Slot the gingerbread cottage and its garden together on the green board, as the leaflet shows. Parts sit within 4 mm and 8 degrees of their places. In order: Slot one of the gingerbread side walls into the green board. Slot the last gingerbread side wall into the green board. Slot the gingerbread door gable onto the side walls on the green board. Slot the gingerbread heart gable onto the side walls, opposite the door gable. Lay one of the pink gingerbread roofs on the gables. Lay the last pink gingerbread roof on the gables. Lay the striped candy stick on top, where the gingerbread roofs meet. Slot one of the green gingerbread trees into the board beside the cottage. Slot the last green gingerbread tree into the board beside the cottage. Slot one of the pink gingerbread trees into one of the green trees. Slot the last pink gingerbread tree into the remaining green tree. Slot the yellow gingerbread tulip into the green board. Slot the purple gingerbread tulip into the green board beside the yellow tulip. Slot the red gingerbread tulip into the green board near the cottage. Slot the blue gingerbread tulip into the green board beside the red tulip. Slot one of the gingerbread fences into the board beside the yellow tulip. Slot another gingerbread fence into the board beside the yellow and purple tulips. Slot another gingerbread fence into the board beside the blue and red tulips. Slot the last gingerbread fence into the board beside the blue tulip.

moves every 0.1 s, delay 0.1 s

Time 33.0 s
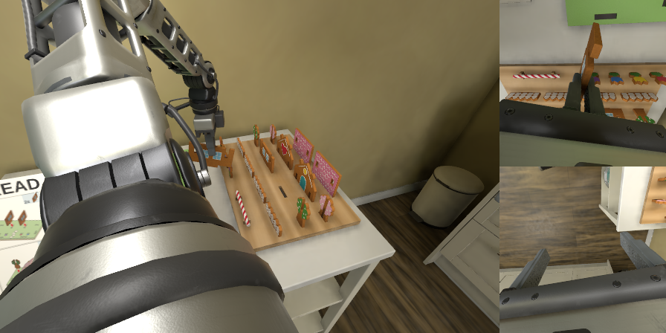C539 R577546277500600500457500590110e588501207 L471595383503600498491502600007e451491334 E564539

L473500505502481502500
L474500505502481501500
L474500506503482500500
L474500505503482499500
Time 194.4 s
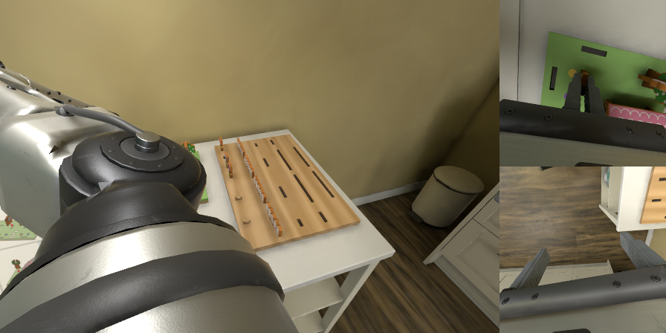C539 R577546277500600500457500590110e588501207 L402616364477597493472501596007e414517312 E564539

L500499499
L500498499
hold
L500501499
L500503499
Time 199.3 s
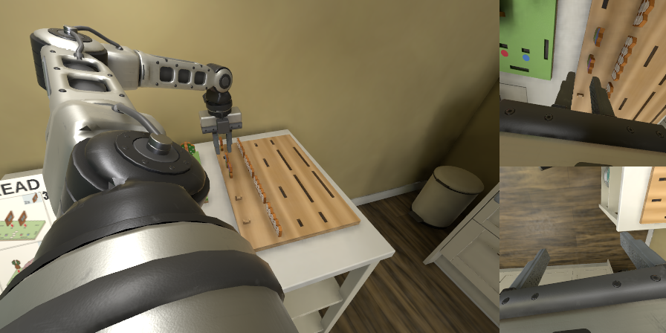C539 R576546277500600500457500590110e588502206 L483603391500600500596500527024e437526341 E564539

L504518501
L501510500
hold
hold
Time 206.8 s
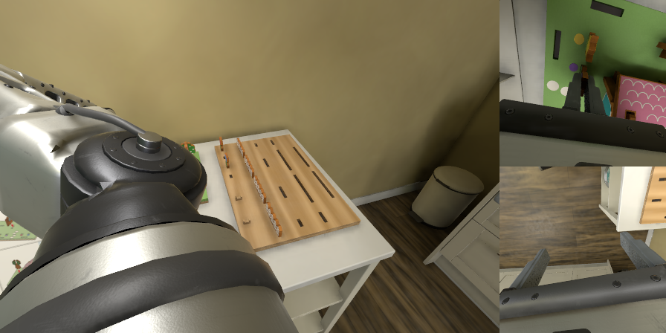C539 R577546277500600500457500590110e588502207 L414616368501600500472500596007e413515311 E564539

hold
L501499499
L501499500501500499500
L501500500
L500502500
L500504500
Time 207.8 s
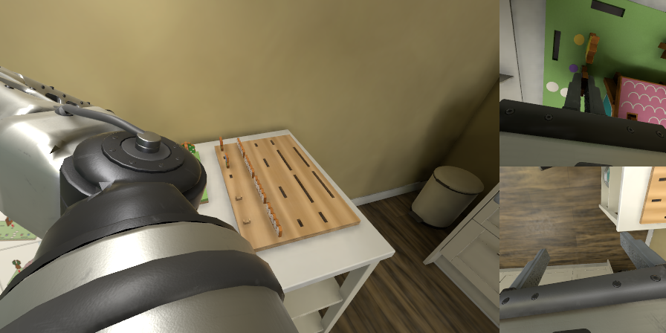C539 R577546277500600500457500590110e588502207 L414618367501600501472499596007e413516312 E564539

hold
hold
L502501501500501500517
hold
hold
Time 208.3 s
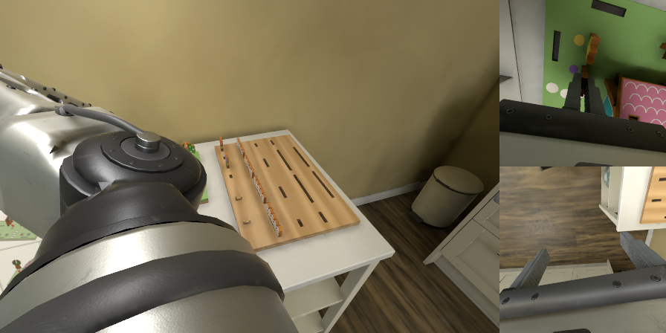C539 R577546277500600500457500590110e588502207 L414618368501600501473499596025e414516312 E564539

hold
L499497499
L499487499
L500474500
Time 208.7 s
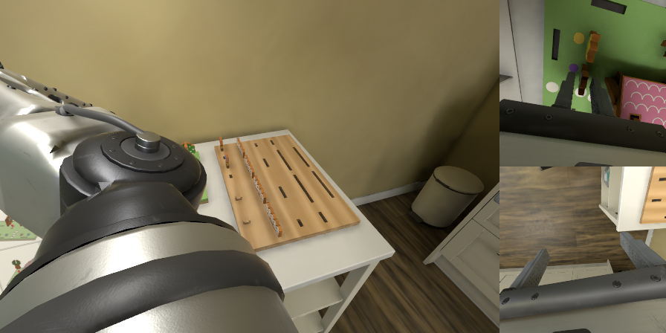C539 R577546277500600500457500590110e588502206 L414617367501600501473499596024e413515311 E564539

L502461502
L505454505
L512453512
L518458519500501500500
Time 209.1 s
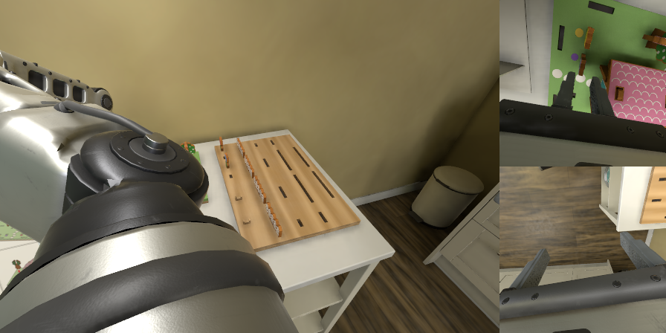C539 R577546277500600500457500590110e588502207 L416599369501600501473499596024e414506307 E564539

L519471521501505501500
L518484519502510503500
L514493516502515504500
L512497515503517505500
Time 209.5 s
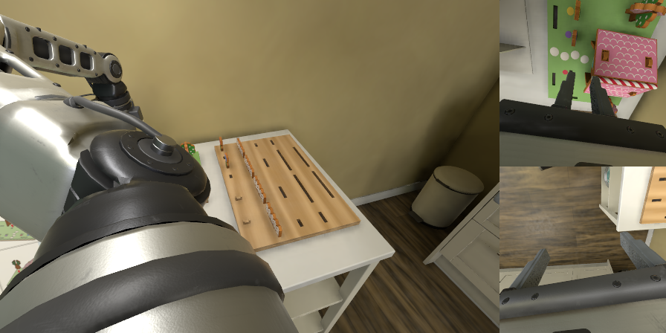C539 R577546277500600500457500590110e588502207 L424588378498600503483496599024e417504311 E564539

L512498515503518506500
L514499516503518506500
L516501519503518506500e509499514
L518502522504518506500
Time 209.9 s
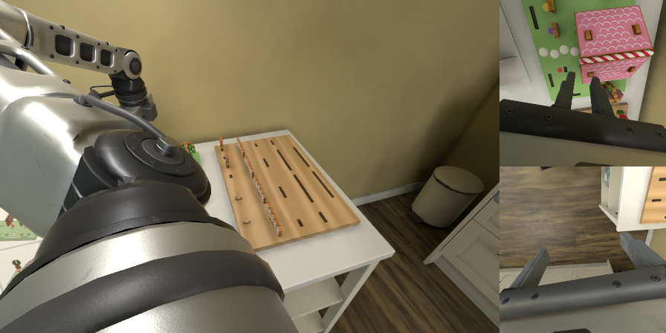C539 R577546277500600500457500590110e588502207 L429587384491599509511492599024e421504316 E564539

L521503524504518505500
L523505525503518505500
L523505527503518506500
L524505527503518506500
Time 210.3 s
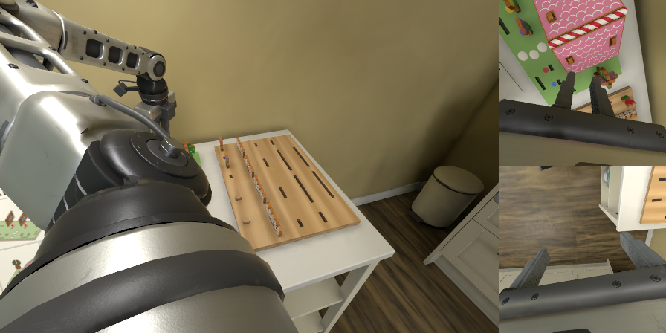C539 R577546277500600500457500590110e588502207 L439589395486597517539489591024e425507325 E564539

L524505527504518506500
L524505527504518506500
L524505526503518505500
L523505526503518505500
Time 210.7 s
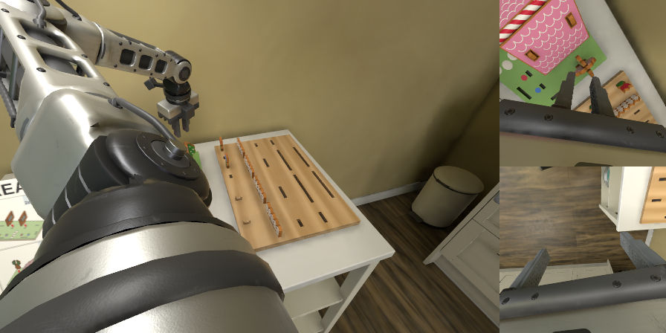C539 R577546277500600500457500590110e588502207 L450591407483595526564490576024e431512333 E564539

L522505525504517506500
L521505523504517506500
L519505520503518506500
L516505517503518506500
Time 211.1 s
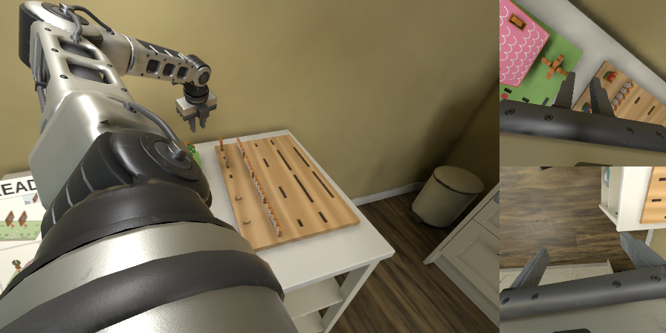C539 R577546277500600500457500590110e588502206 L459593418483592535582493556024e437518339 E564539

L513504515504518505500
L512505514503517505500
L515509516502513504500
L518514518502508502500
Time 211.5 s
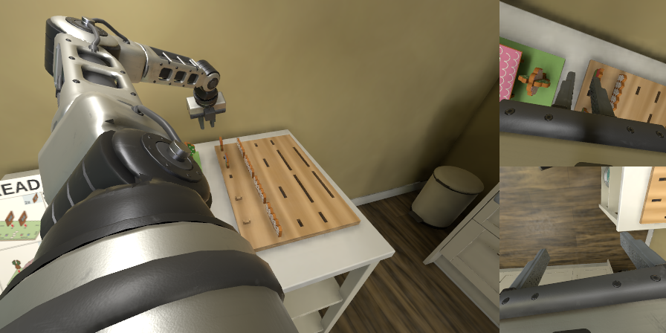C539 R577546277500600500457500590110e588502207 L466596424486589543595499533024e441523343 E564539

L518522518501504501500
L515526516
L509523510
L503516504
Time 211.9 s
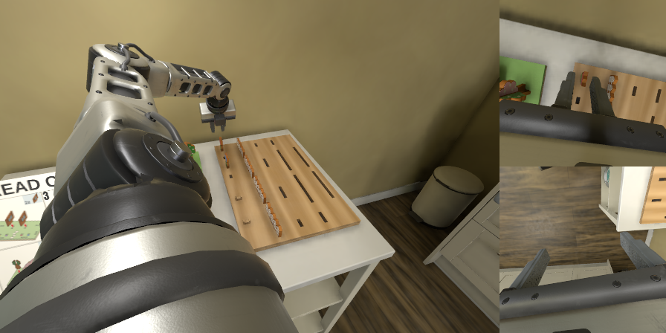C539 R577546277500600500457500590110e588502206 L473605432488589545596500527024e448533347 E564539

L500507501
hold
L500500500
hold
L500501499
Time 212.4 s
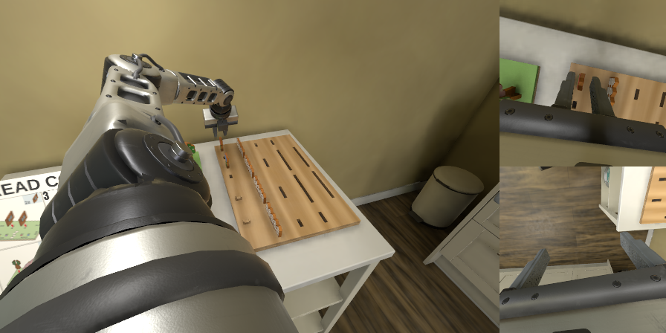C539 R577546277500600500457500590110e588502207 L473608432487588545596500527024e449534348 E564539

L501507500
L501514500
L501519500
L500519500
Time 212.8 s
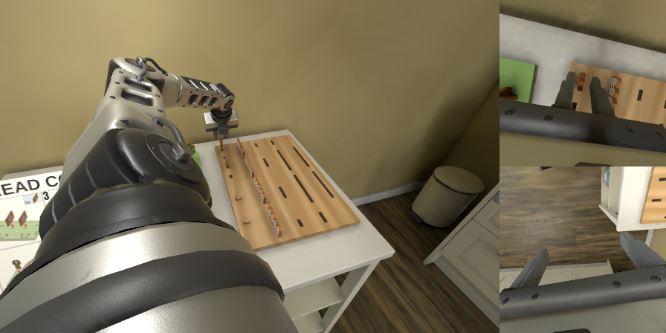C539 R577546277500600500457500590110e588502206 L473614432487588545596500527024e451536348 E564539

L500514500
L500509500
L500505500
hold
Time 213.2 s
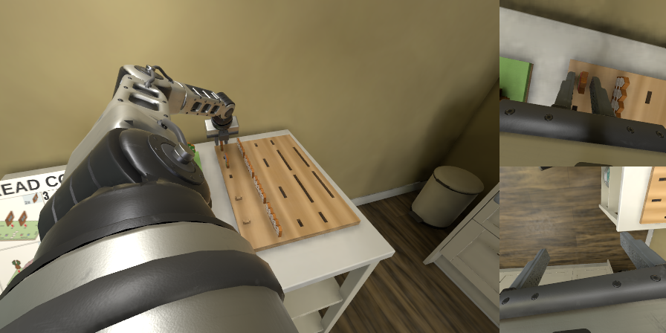C539 R577546277500600500457500590110e588502207 L473618432487588545596500527024e452539349 E564539

hold
L500500500500500501476
hold
hold
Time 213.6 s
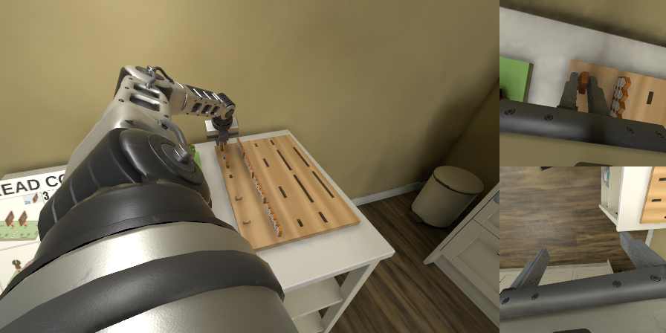C539 R577546277500600500457500590110e588502207 L473619432487588545596501527007e452539349 E564539

hold
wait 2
L500490500
L499478499
L497465496
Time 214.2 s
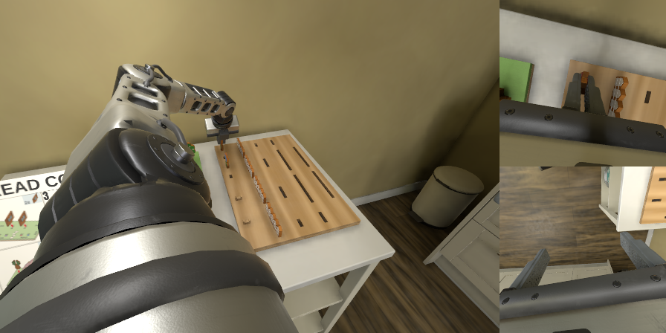C539 R577546277500600500457500590110e588502206 L473614432487588545596501527007e451536348 E564539

L494459490
L488459481500499499500
L483466474500497500500
L484479478500491500500
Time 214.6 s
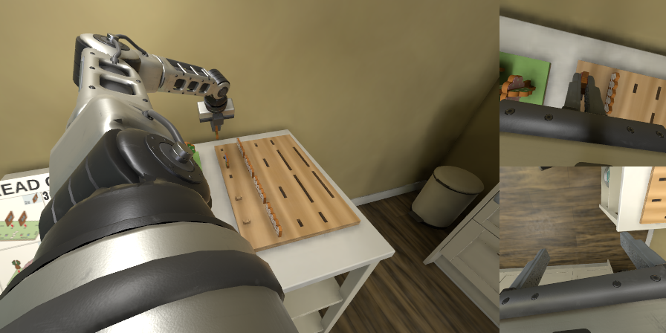C539 R577546277500600500457500590110e588502207 L468597424486588546596500529007e441522343 E564539

L489491485499485500500
L492497488499482500500
L491497487500481500500
L490496486500481500500
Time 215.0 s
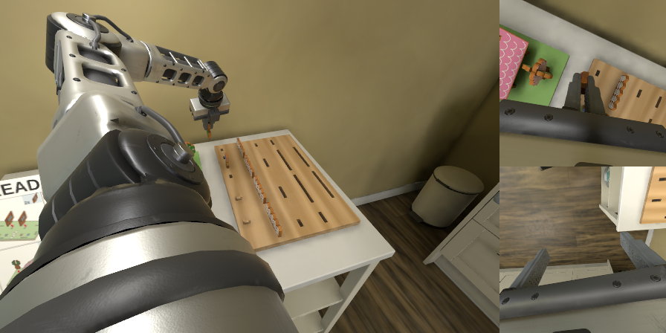C539 R576546277500600500457500590110e588502207 L464594418475588540585500553007e439519341 E564539

L489497485500481500500e498500499
L489498484500481500500e497500498
L488498482500481500500
R500500500 L487499480499481500500
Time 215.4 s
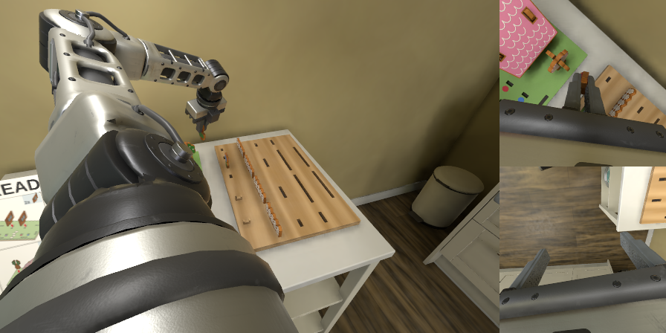C539 R577546277500600500457500590110e588502206 L459592411465588532566499575007e438518340 E564539

L486500479499481501500
L486501477500481501500
L485501476500481500500
L486501477500481499500
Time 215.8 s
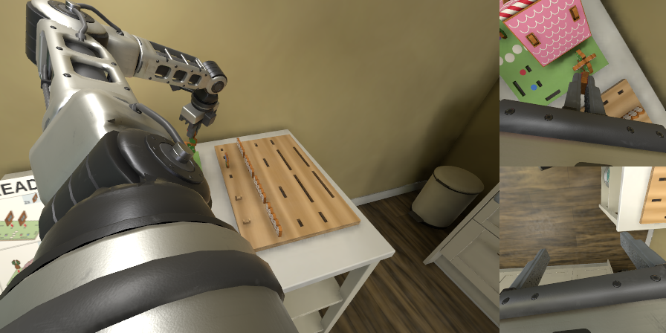C539 R577546277500600500457500590110e588502207 L453593401457588520542500591007e436515338 E564539

L488501479499481500500
L489502481499481500500
L490503482500481500500
L490503483500482500500
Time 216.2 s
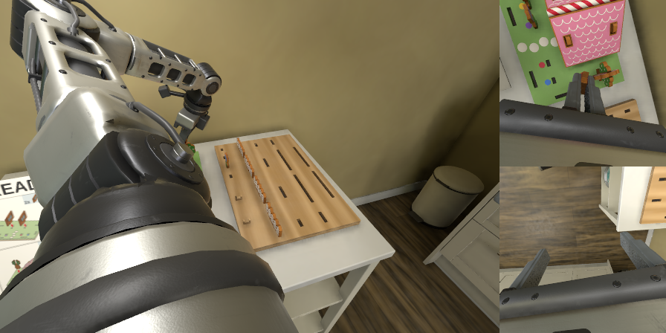C539 R577546277500600500457500590110e588502207 L448593392453588507514500599007e435513336 E564539

L491503484500482500500
L493504485500481500500
L493504486499481500500
L493505487499483500500
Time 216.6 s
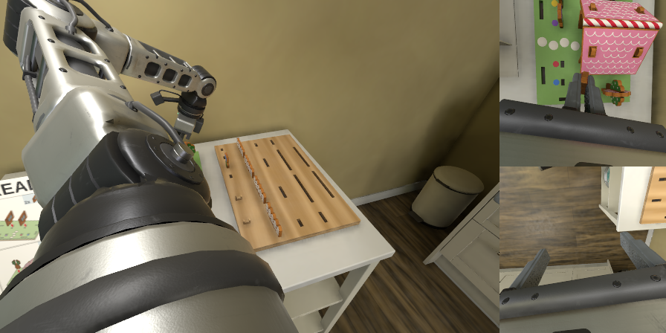C539 R577546277500600500457500590110e588502207 L444595386454588493485500599007e435513336 E564539

L493507486500486500500
L489514481500492500500
L487521477
L489528481
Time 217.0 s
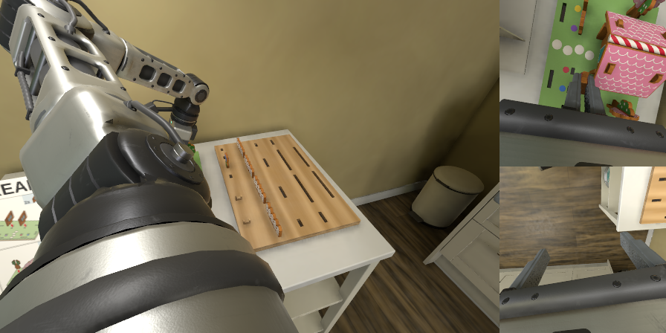C539 R577546277500600500457500590110e588502207 L439601377455588487472500596007e433511334 E564539

L492531488
L496526495500500500500
L499517499
L501510500
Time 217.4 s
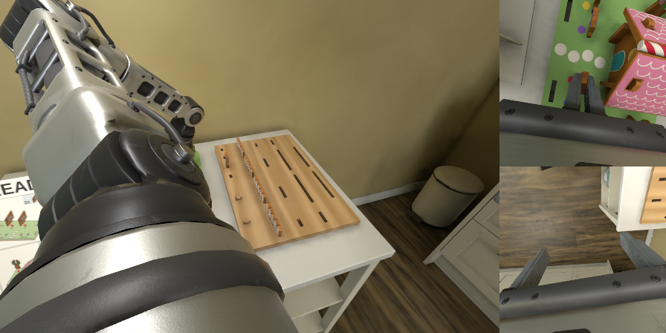C539 R577546277500600500457500590110e588502207 L437612374455588487472500596007e435514337 E564539

L500505500
hold
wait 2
L501500500
L501501500
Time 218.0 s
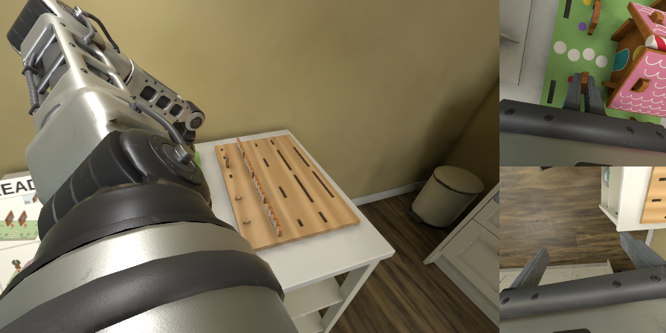C539 R577546277500600500457500590110e588502207 L437614374455588487472500596007e435515337 E564539

L501502500
L501503501
L500504501
L500505500
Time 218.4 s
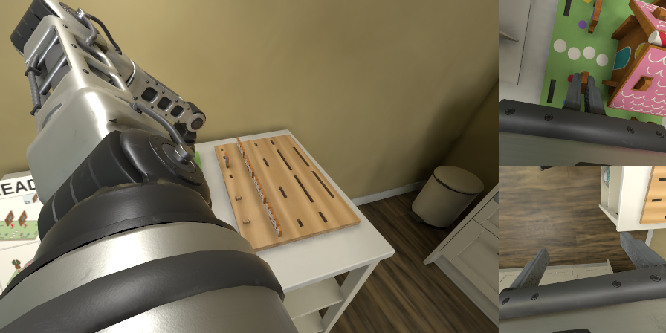C539 R577546277500600500457500590110e588502207 L438615374455588487472500596007e436516338 E564539

L500505500
L500505500
L500506500
L500508500
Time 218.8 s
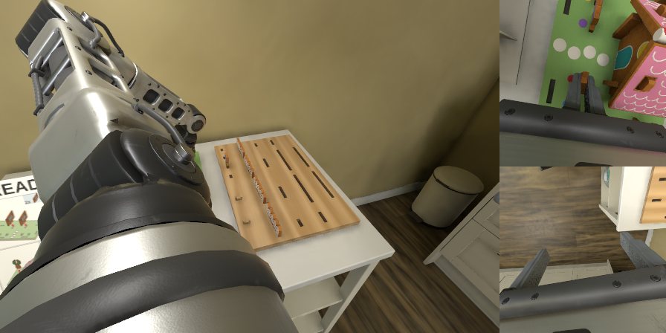C539 R576546277500600500457500590110e588502207 L438616375455588487472500596007e436517339 E564539

L500510500
hold
L500502501
hold
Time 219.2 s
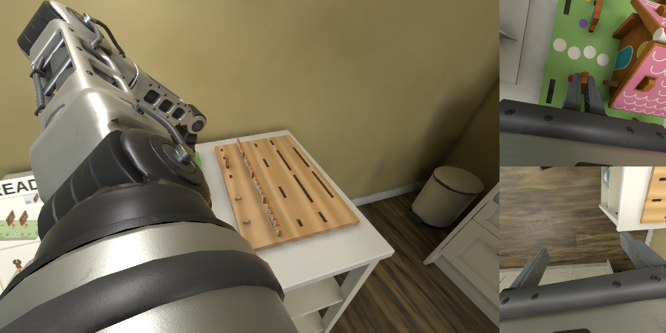C539 R577546277500600500457500590110e588502207 L438616375455588487472500596007e436517338 E564539

hold
L500499499
hold
hold
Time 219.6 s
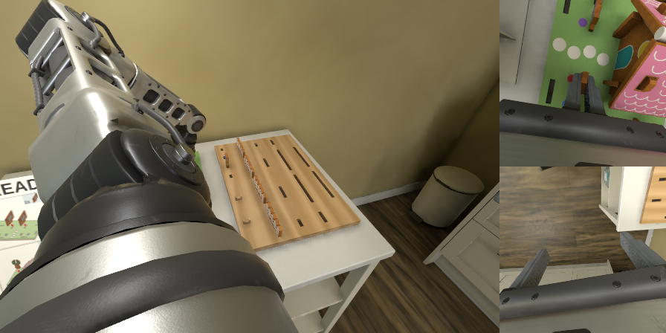C539 R577546277500600500457500590110e588502207 L438616374455588487472500596007e436516338 E564539

hold
L500499499
hold
L499501500500500499500
L500503500
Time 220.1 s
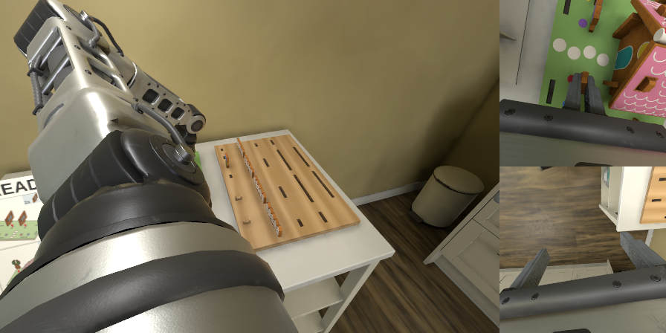C539 R577546277500600500457500590110e588502207 L437616374455588487472500596007e436516338 E564539

L500504500
L500504500
L500504500
L500504500
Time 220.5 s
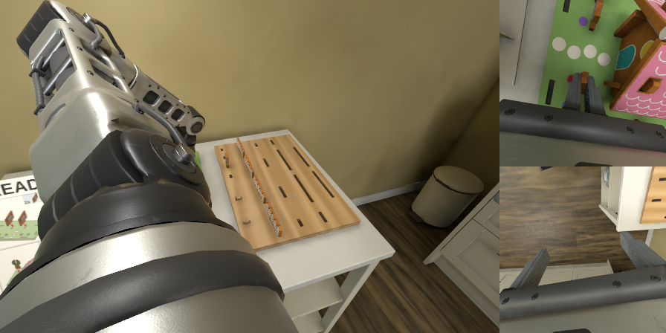C539 R577546277500600500457500590110e588502207 L438618374456589487472500596007e436517339 E564539

hold
hold
hold
L500501500500500500516
hold
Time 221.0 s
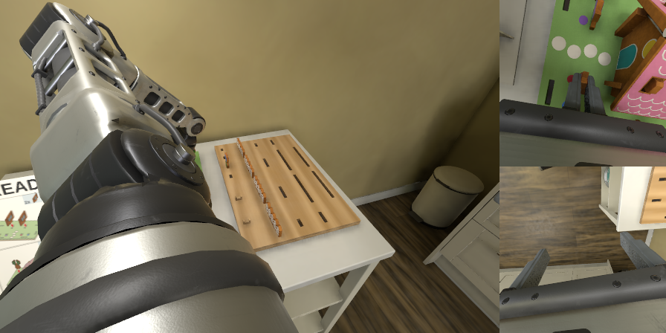C539 R577546277500600500457500590110e588502207 L438618374456589487472500596008e436517339 E564539

hold
hold
L500493500
L500482500
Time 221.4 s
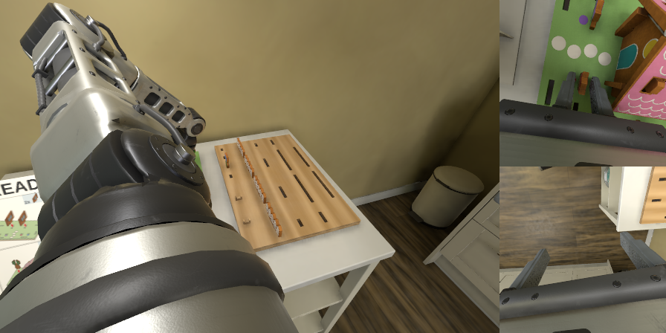C539 R577546277500600500457500590110e588502207 L437618374455589487472500596023e436517338 E564539

L502471501
L506463504
L508468506499505499500
L506484505498512497500
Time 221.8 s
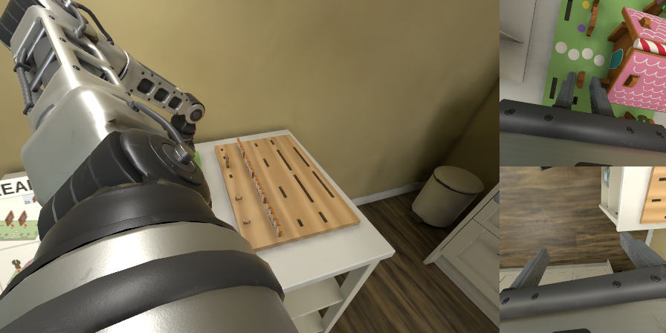C539 R577546277500600500457500590110e588502207 L439605376456589488473500596023e433511334 E564539

L506496505497516495500
L506499506497517494500
L508500507497518494500
L510500508497518495500
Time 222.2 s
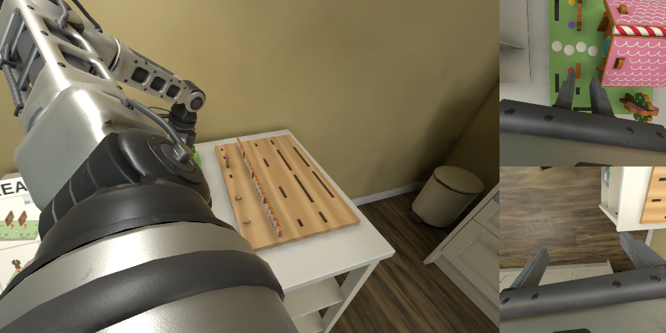C539 R577546277500600500457500590110e588502207 L442602378460592494497506600023e432509332 E564539

L511500508498518495500
L511501508498518494500
L511501508497517495500
L511500508497517495500
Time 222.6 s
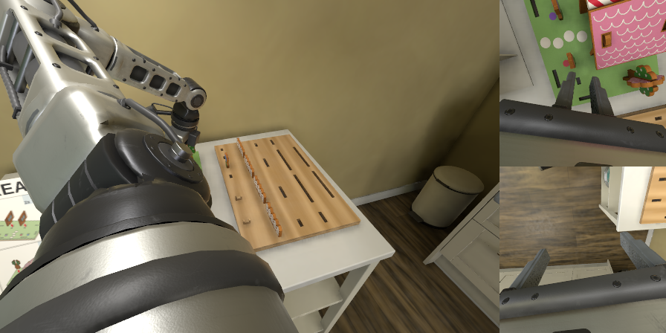C539 R577546277500600500457500590110e588502207 L447602381467594500525509596023e431510332 E564539

L512500508497517494500
L511500508497517494500
L512501508497518495500
L512501507497518495500
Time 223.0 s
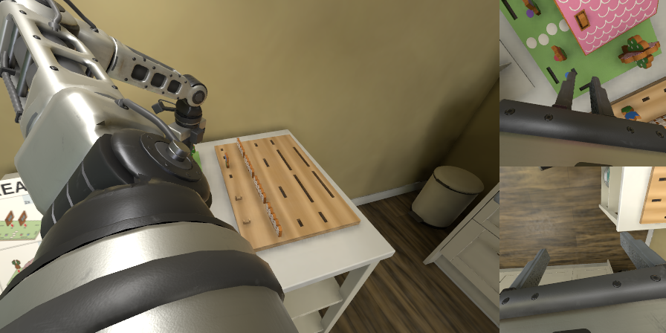C539 R577546277500600500457500590110e588502207 L452602385475597503550510586023e431512333 E564539

L511500508497518494500
L511500508497517494500
L511500507497517495500
L512500507498518495500
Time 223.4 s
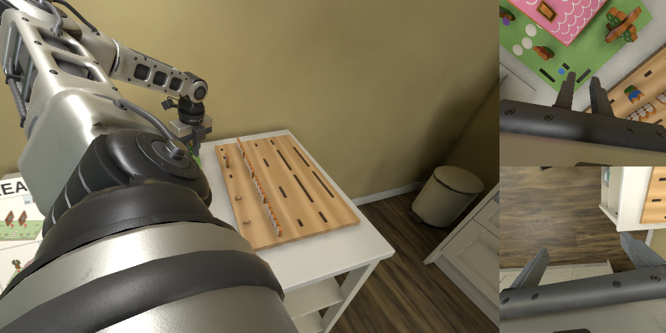C539 R577546277500600500457500590110e588502207 L457602388484599504572509569023e431514333 E564539

L518500512498518494500
L529500520497517495500
L538500526497517495500
L540500527497518495500
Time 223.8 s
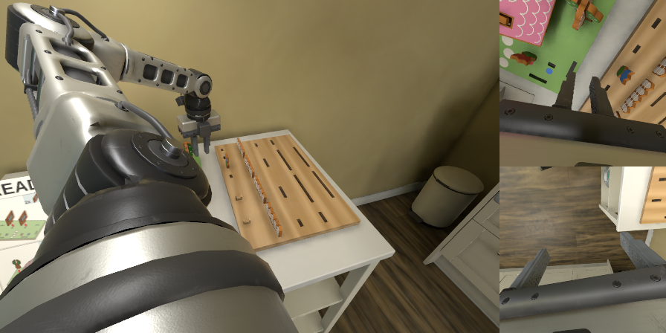C539 R577546277500600500457500590110e588502207 L467602395493600503588504546023e436521339 E564539

L533504523498515495500
L523512516499510497500
L513516510499506498500
L506516505500502499500
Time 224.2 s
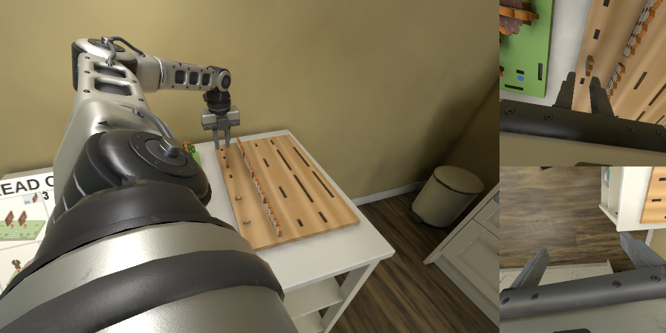C539 R577546277500600500457500590110e588502207 L480606404500600500596500528023e445530346 E564539

L501512501
hold
L500501500
hold
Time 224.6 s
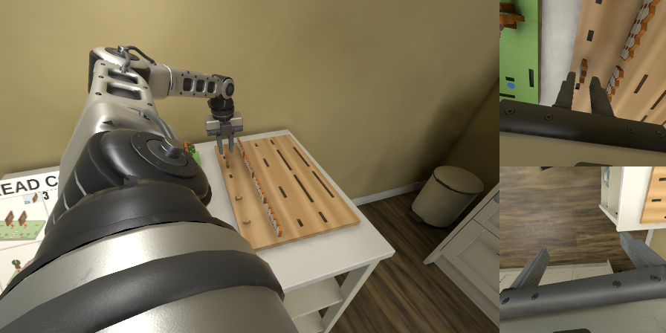C539 R577546277500600500457500590110e588502207 L481610405500600500596500527023e446531346 E564539

hold
L500510500
L500519500
L500520501
L500516501
